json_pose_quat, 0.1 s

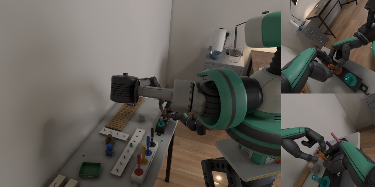R 456 201 73, 44 87 -21, 89 -45 1, 7, tips 16 36 124, 25 58 125, 6 58 125, -11 43 56, -22 42 51. L 461 207 110, -1 0 -100, -44 90 1, 20, tips 15 -29 124, 24 -65 125, 6 -65 125, -10 -41 66, -21 -39 60. Base. Camera -469 573 840, 82 -20 -54, -24 -97 0
{"right": {"position": [0.456, 0.201, 0.073], "rotation": [0.326, -0.662, -0.411, -0.536], "gripper": 0.007, "thumb": [0.016, 0.036, 0.124], "index": [0.025, 0.058, 0.125], "middle": [0.006, 0.058, 0.125], "ring": [-0.011, 0.043, 0.056], "little": [-0.022, 0.042, 0.051]}, "left": {"position": [0.461, 0.207, 0.110], "rotation": [0.006, 0.226, -0.974, -0.003], "gripper": 0.020, "thumb": [0.015, -0.029, 0.124], "index": [0.024, -0.065, 0.125], "middle": [0.006, -0.065, 0.125], "ring": [-0.010, -0.041, 0.066], "little": [-0.021, -0.039, 0.060]}, "base": [0.000, 0.000, 0.000]}

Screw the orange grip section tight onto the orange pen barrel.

{"right": {"position": [0.457, 0.201, 0.073], "rotation": [0.327, -0.661, -0.410, -0.536], "gripper": 0.000, "thumb": [0.018, 0.062, 0.113], "index": [0.023, 0.048, 0.121], "middle": [0.005, 0.044, 0.118], "ring": [-0.011, 0.043, 0.055], "little": [-0.022, 0.041, 0.051]}, "left": {"position": [0.459, 0.206, 0.110], "rotation": [0.006, 0.361, -0.933, 0.000], "gripper": 0.021, "index": [0.024, -0.064, 0.126], "middle": [0.006, -0.064, 0.126], "little": [-0.021, -0.039, 0.059]}}
